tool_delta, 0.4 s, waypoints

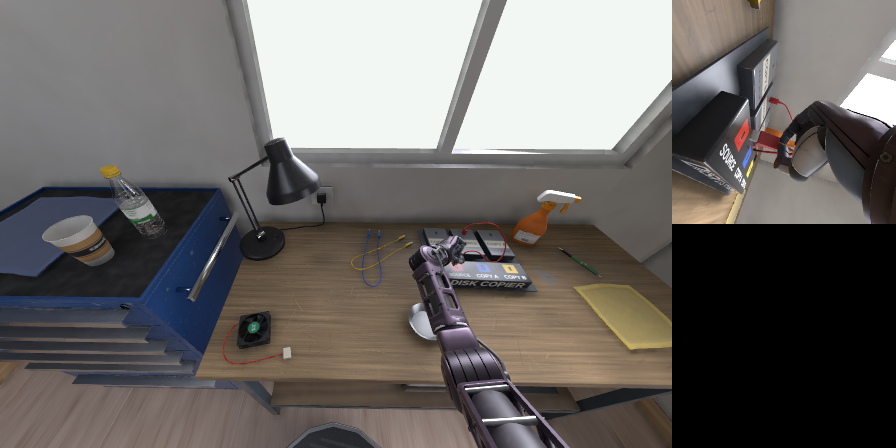R 394 545 447, 88 47 -8, 15 -12 98, 0, tips 12 31 91, 16 43 92, 5 38 53, -9 36 47, -18 35 43. Base. Head 11 42. Camera 639, 0 67 74, 100 0 0

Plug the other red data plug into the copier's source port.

R500501500t502506498i501495497m500500501r500500500l500500500 B500500500
